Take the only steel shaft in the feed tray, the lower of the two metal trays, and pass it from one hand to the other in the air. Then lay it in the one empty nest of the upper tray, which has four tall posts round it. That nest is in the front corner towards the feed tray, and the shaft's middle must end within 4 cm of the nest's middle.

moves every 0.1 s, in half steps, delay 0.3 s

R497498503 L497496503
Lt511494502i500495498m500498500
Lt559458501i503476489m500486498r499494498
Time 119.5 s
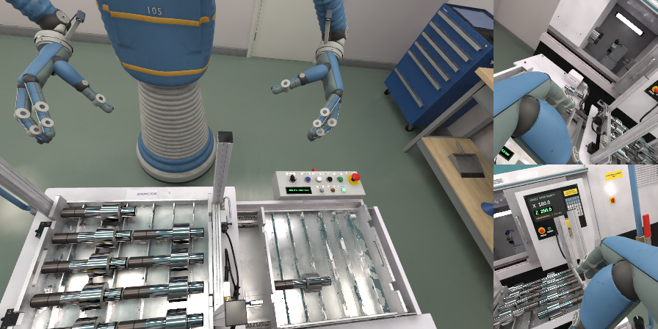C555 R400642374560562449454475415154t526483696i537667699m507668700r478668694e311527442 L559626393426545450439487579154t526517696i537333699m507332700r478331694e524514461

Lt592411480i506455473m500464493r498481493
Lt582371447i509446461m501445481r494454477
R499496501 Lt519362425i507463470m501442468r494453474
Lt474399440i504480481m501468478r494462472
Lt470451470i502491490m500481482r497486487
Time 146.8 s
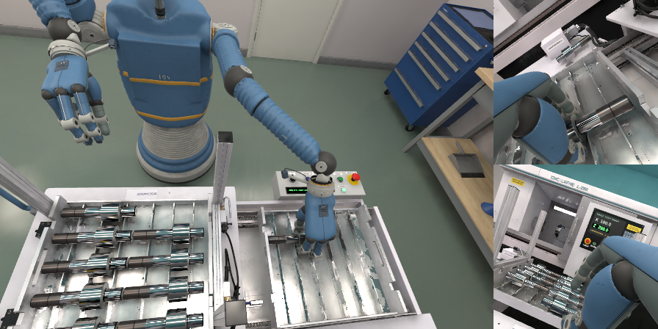C555 R413649368532580450511444418057t527533698i537615699m507616699r483553608e327556501 L585717321501600496484504599045t524453700i538383702m506381702r482449639e513637436

hold
Lt505481496
Lt505480496i500511499m500509498r500496508
Lt507472492
L497494506r500496507
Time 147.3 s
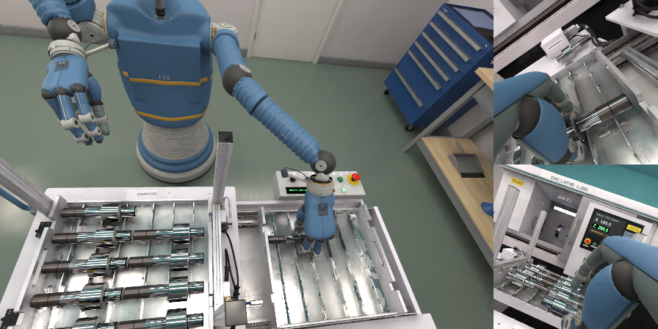C555 R413648369532580450511444418057t527533698i537615699m507616699r483553608e327556501 L585717322500600496483504599044t524449699i538380703m506378703r482449639e512636436

Lr500498505
Lt507474492i499513499m500511498r499499505
Lr499498505
Lt506475492r499497506
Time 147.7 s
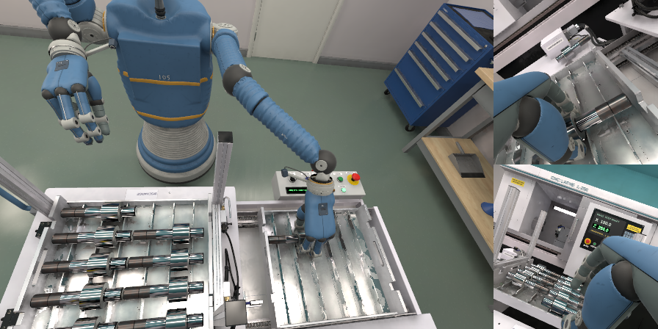C555 R413648369532580450511444418057t527533698i537615699m507616699r483553608e327556501 L585717322500600497484503599044t525447699i538378703m506376703r483446647e512636436

L497494503
hold
hold
Lt505475492r500497506
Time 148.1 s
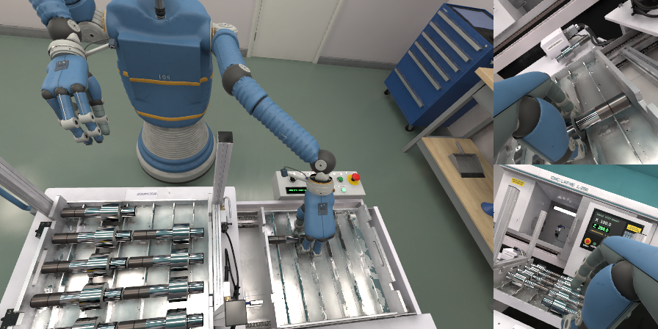C555 R413648369532580450511444418057t527533698i537615699m507616699r483553608e327556501 L585717322501600496484504599044t526447699i538377703m507376703r482446649e512636436

L497492503r500496506
L497480503r500494507
L497464503t504475492r500493508
L497446506494498503500t505475492r499493508
L499426510489500500500r498493508
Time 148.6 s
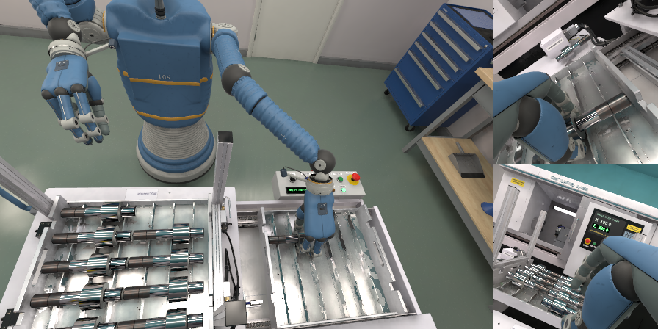C555 R413648369532580450511444418057t527533698i537615699m507616699r483553608e327556501 L585717322502600497484504599044t525447699i538377703m507376704r482447651e511636436

L497414517479500499500
L494406523475500497500
L493426521476500499500r500498505
L494446517482500499500
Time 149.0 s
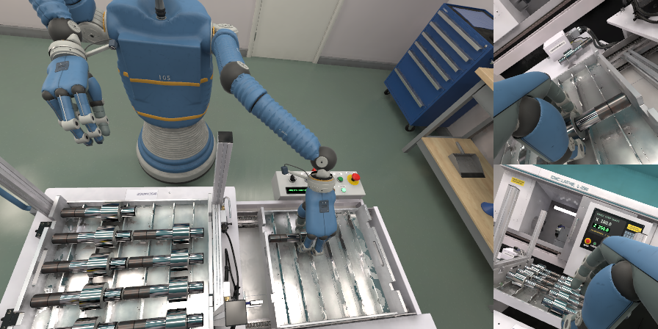C555 R413649368532580450511444418057t527533698i537615699m507616699r483553608e327556502 L585712323502600494483506598045t525446699i538376703m507375704r482445653e509633436

L496468510r501497505
L497482506496500501500r500494507
Lr499492508
L497480503500500503500
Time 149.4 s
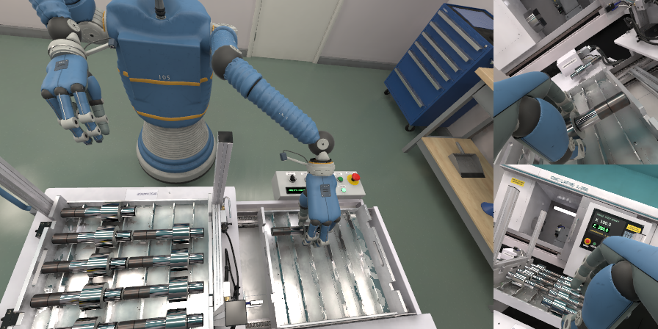C555 R413648369532580450511444418057t527533698i537615699m507616699r483553608e327556502 L585702325504598480484521596045t525447699i538377703m506376704r482447654e501621439

hold
Lr499497505
Lr499496506
L496484507496500501500t506475492r498494507
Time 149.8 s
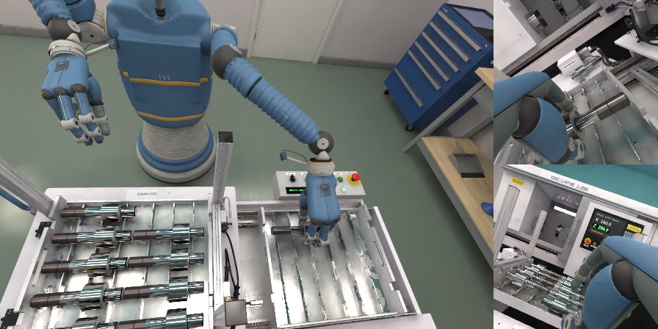C555 R413648368532580450511444418057t527533698i537615699m507616699r483553608e327556502 L585702325504598480484520597045t525447699i538377703m507375704r483446655e501621439

L490476518492500500500r498492508
L480462534486500500500t505475492r499492508
L466444559479500499500t504475492e441460517
L455430582475500497500e421450525
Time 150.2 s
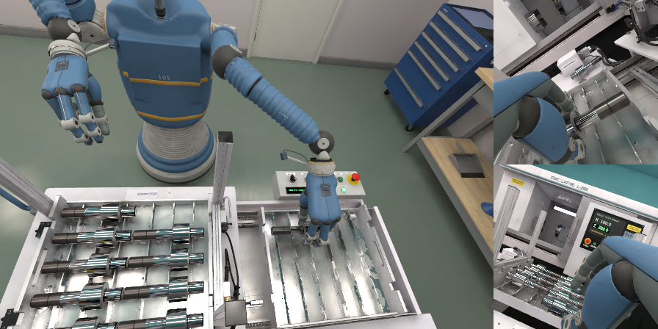C555 R413649368532580450511444418057t527533698i537615699m507616699r483553608e327556502 L585702326504598479483521596045t526447699i538377703m507375704r481447655e501621439

L446422599469500497500e418430539
L442418606469500497500e441402559
L438420607470500499500e467380578
L432422607472500500500e487372592
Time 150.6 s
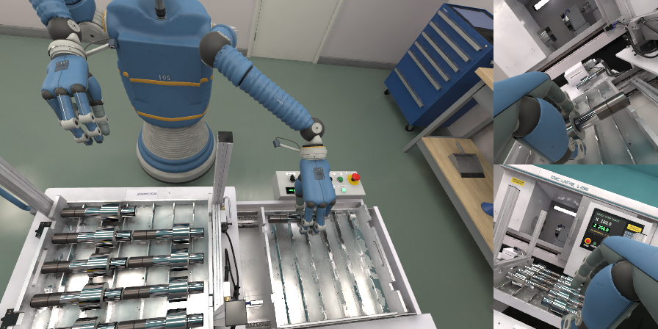C555 R413648369532580450511444418057t527533698i537615699m507616699r483553608e327556502 L579693336507593463484537591045t525447699i538377703m507375704r482446657e486611444

L419428600473502501500e500374599
R499496501 L409430593476504504500e506380605
R506496500501500501500e514502483 L394436580480504506500e510388609
R516496499506502503500e530498484 L385440569483504506500e514396613
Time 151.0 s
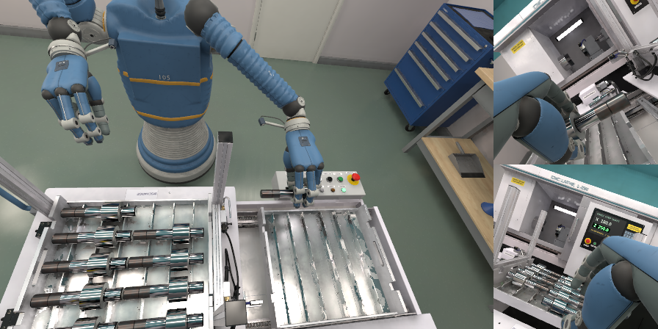C555 R413648369532580450511444418057t527533698i537615699m507616699r483553608e327556501 L571682352513584446484555582045t525447699i538378703m507375704r482446656e478596454

R531496497511502506500e552494487 L374446555484506507500e517406613
R542496497514504509500e569490490 L371452544489506508500e521416609
R548496497516504510500e579490492 L383460530493506510500e527432592
R547496499516504510500e579492492 L398468517e530448575
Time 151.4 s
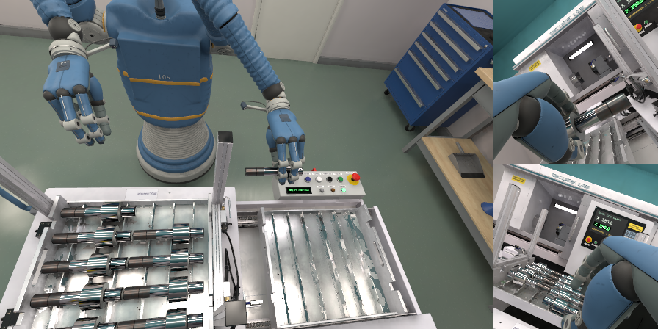C555 R415649368531582452511446416057t527533698i537615699m507616699r483553608e329556501 L555672365515574435484567572045t524448699i539378703m507375704r482446657e475578472

R544494499514504509500e576496492 L411472510499508510500e534460559
R542494497513502507500e571500492 L418476506e537466551
R540494497513502507500e565502489 L424476506497506508500e535472541
R537494497510502507500e550506479 L428478504e532478535
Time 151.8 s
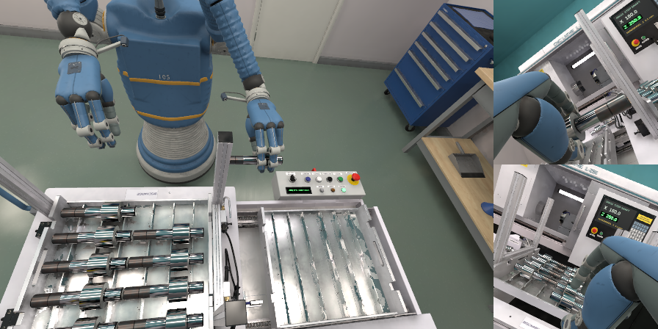C555 R422649368525588460512456411057t527533698i537615699m507616699r483553608e342553502 L536668370514571431483570569045t524448699i539379703m507376704r482446657e473567488

R537494497510502507500e517512460 L429478503499504507500e531482528
R540494497511502506500e485520436 L428478501e531484528
R551494494517504509500 L408478501500504508500e532484533
R564496493523504511500 L385478501e532482535
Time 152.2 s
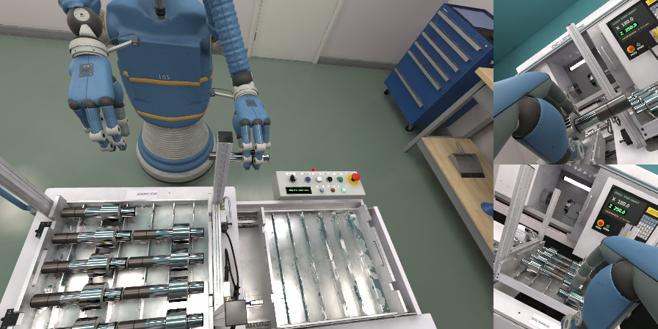C555 R429650367520592467512464407057t527533698i537615699m507616699r483553608e354553503 L524667370511570430481571568045t524448699i539379703m507375704r482446657e474562496

R575498493527504513500 L366478501499504510500e534484534
R575500493527504513500 L361478503500504508500e537488526
R566500493524502510500 L367478503500506508500e551490514
R557500494520502509500 L378478503500506508500e564492501
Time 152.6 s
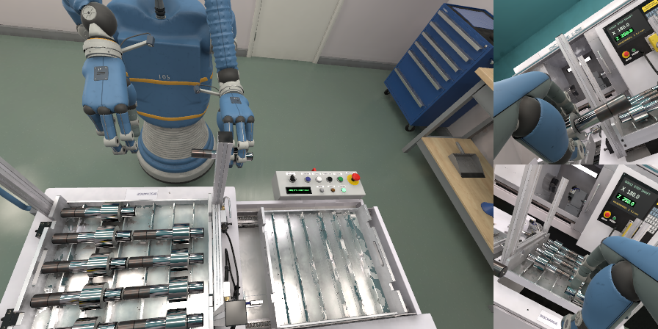C555 R438649366513597477511476404057t527533698i537615699m507616699r483553608e351556491 L509665370509571430479570568045t524448699i539379703m507375704r482446657e476559503

R542498497514500506500 L404480503500506508500e568496492
R531498500508500503500 L429482503500506508500e550502487
R517496500 L460482503e537504486
R507496501 Le530504487
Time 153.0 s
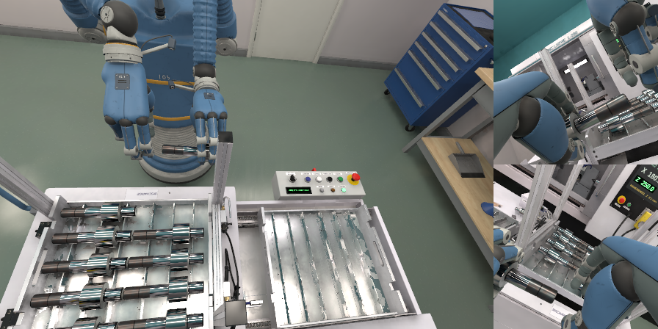C555 R449650366505600493510492401057t527533698i537615699m507616699r483553608e357563476 L487664369507571430477570568045t524448699i539379703m507375704r482446657e478557507

R500496503499500499500
hold
hold
hold
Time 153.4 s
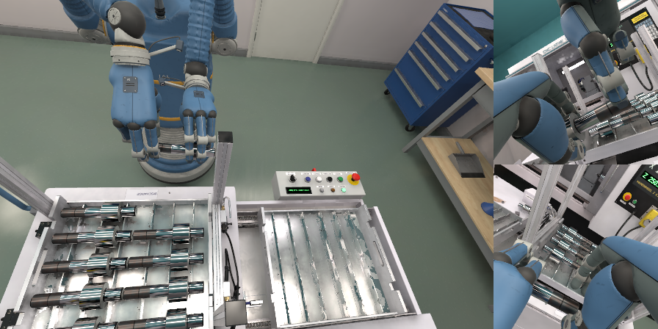C555 R453650365504600495510495401057t527533698i537615699m507616699r483553608e361565472 L480663369505571430477569568045t524448699i539379703m507375704r482446657e482556508

hold
R506508506
R514522509500502500500
R525538511
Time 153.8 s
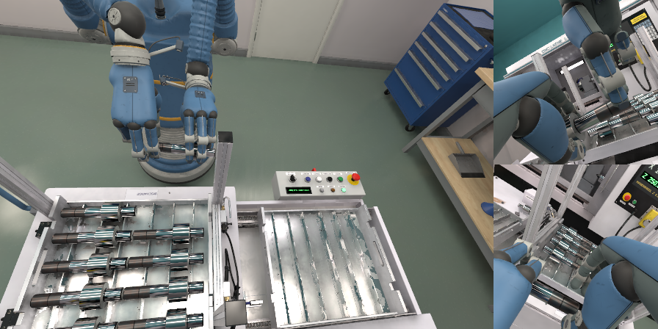C555 R453650365504600495510495401057t527533698i537615699m507616699r483553608e361565472 L480663369503571430477569569045t524448699i539379703m507375704r482446657e484556508

R531544511
R537538511500502500500
R538530510 L499488504500498500500
R538520507e545516489
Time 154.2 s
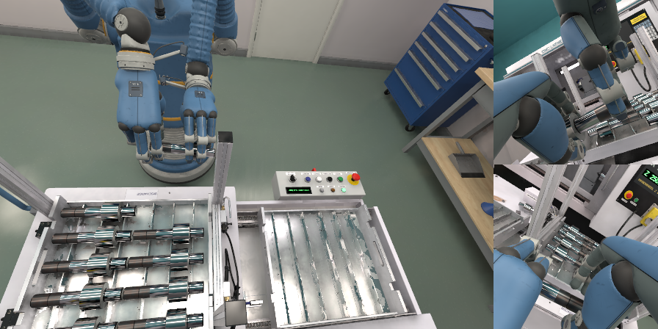C555 R456656367504600495509495401057t527533698i537615699m507616699r483553608e365566472 L480664369503571430477569569045t524448699i539379703m507375704r482446657e484556507

R537512506e542516489
R533508507e537516489 L497486506
R530504507e528516486
R518502504e520514486
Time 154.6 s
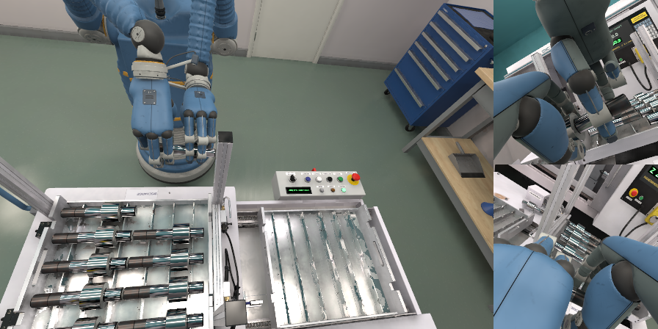C555 R462661367504600496508496400057t527533698i537615699m507616699r483553608e370568471 L480664369504571430477569569045t524448699i539379703m507375704r482446657e483556508

R508498503e510512487
Re507510487
hold
R499498504
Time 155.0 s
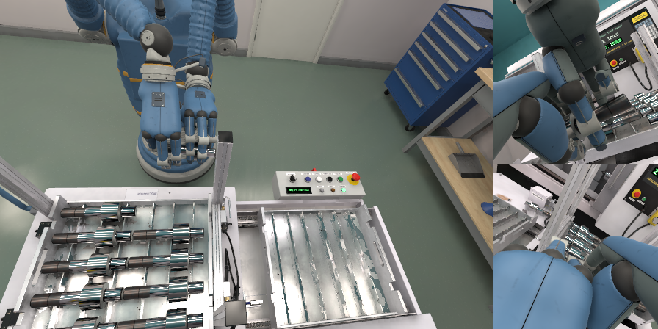C555 R467662368504600496508495400057t526533698i537615699m507616699r483553608e375569471 L480664369504571430476569569045t524448699i539379703m507375704r482446657e483556508

Rt500514500i500494501m500493501
Rt498518499i502491499m499491498
Rt500523497i502487498m500488496
Rt502524495i501487497m500488495
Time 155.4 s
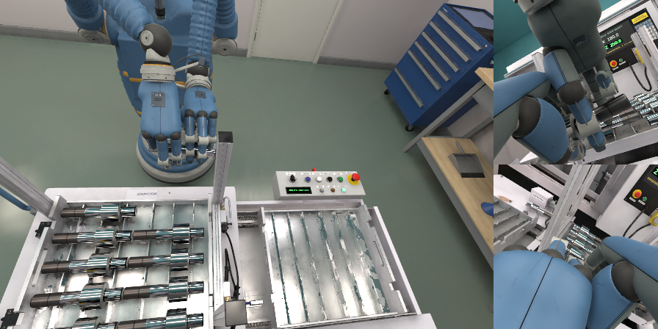C555 R467662368505600496509495400056t526534698i537615699m507616699r483553608e375569471 L480664369503571430476569569045t524448699i539379703m507375704r482446657e484556508

Rt504523495i500488497m501488495
Rt504520495i499488496m501488495
Rt504520494i499488496m501489494
Rt504523492i500488496m501489494
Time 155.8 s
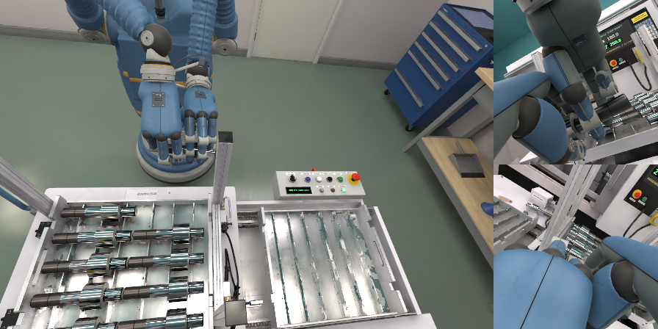C555 R467662368505600495509495401011t527562695i539599697m507599695r483553608e375569471 L480664369503571430476569569045t524448699i538379703m507375704r482446657e483556508

Rt504525490i500488496m500489494
Rt504526489m500489494
Rt504527488i499489496
Rt504528486
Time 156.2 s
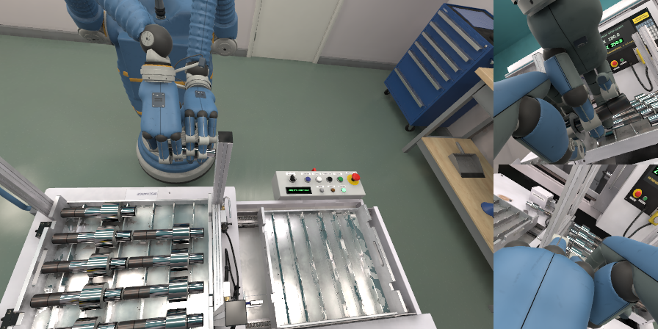C555 R467663368505600496509496400000t528567695i539595696m508592691r483553608e375569471 L480663369504571430476569568045t524448699i538379703m506375704r482446657e483556508

R500492500497502500500
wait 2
Rt500505500i498491497m501490495r500501508
Rt502517495i498488496m501489494
hold
Rt502519493r499502508
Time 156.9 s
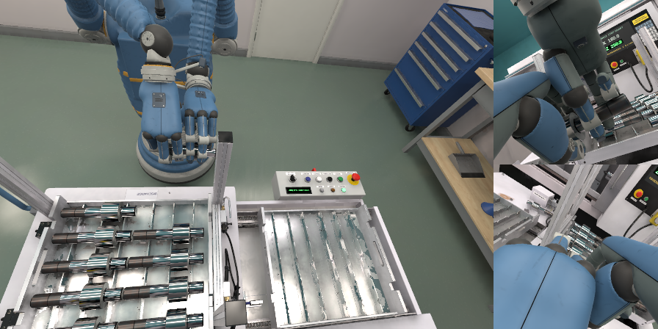C555 R467663369504600496509496401000t529569693i539595696m507591691r483553607e375569470 L480663369504570429476570568045t524448699i538379703m506375704r482445657e483556507

Rt501518493r499502508
Rt501518494r499502508
Rr499502508
hold
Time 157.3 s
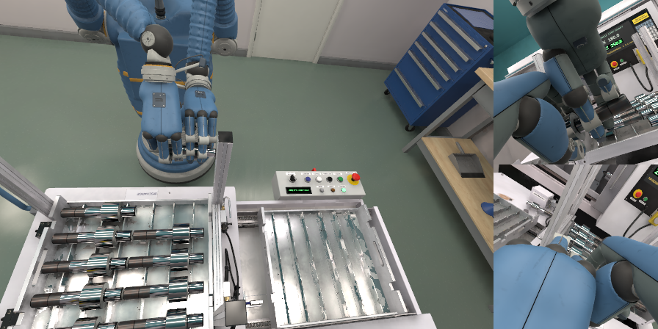C555 R467663368504600496509495401000t529568695i538595696m507591692r482552611e375569471 L480663369504571429476569568045t524448699i538379703m506375704r482445657e483556508

hold
Lt503506499i500488500m500489500r501505492
Lt509521501i500487500m500487501r501506491
Lt510527502i499487500m501487501
L496508504t510526501i500487499m500486501
Lt503526499i500487499m500491499
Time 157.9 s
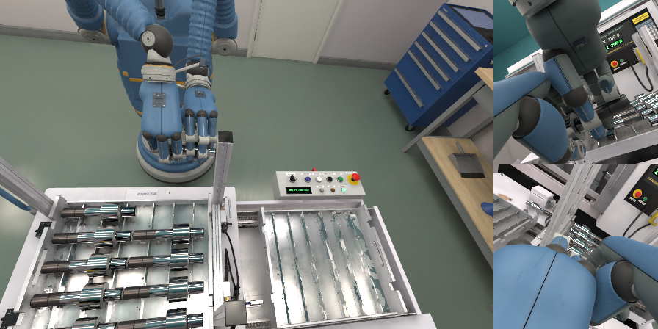C555 R467663368504600496509495400000t528568696i538596696m507591692r481552613e375569471 L480663369504571429476569568047t524449699i538378703m506375704r482446656e483556508

L496510504503500497500t495523498i500492499m500494498
L496508504t491516497i499494498m500494497
Lt493506498i499494498m500494497
Lm500496497
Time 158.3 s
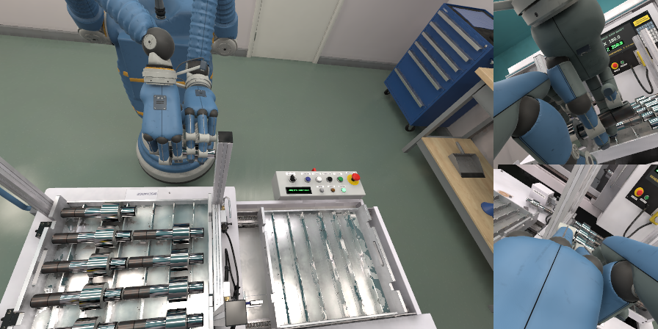C555 R467665368502600497509496400000t528568696i538596697m507592692r481553615e376569470 L480662369503570429476570567103t535485700i538357703m507355705r483451648e484556508

Lt499499500i500498499m500500498
Lt499499500m500502498
hold
Li500501499
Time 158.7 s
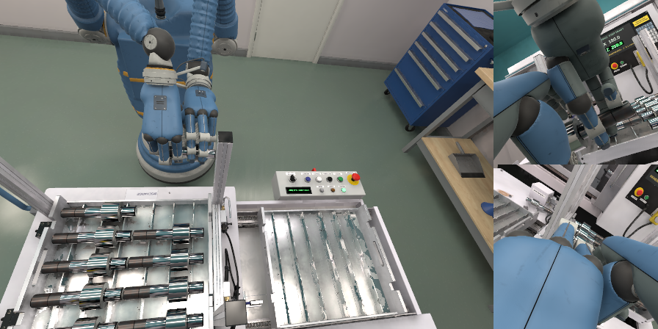C555 R467665368502600496509496400000t528568696i538596697m507592692r481553615e376569470 L480662369503570429476570567119t527495698i537351701m507350701r483451648e484556508

L499508504
L514510506
L534512506
L559514506
L576512506
L588510506
L589508507e593508480
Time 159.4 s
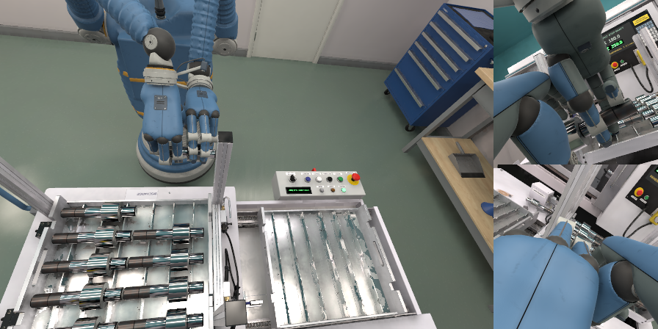C555 R467664368502600496508496400000t528568696i538596697m507592692r481553615e377569471 L484663369504570429476569568116t526494698i537353699m507352700r483451648e488556507

L593504514
L598500521
L600492535
L598484544
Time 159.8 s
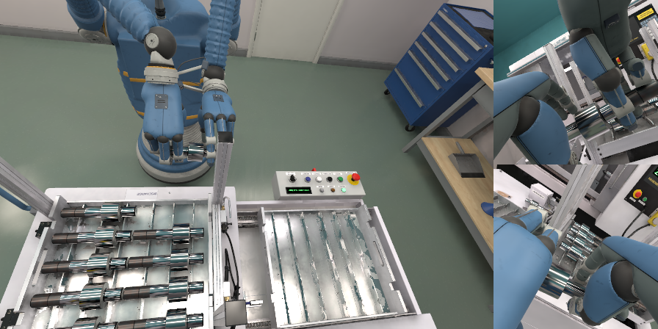C555 R467664368502600495508495400000t528568696i538596697m507592692r481553615e377569471 L497665369504571429477569568116t526494698i537353699m507352700r483451648e499556506

L579482545
R497484500 L557484534
R493488484 L528490520
R489492463 L511494508
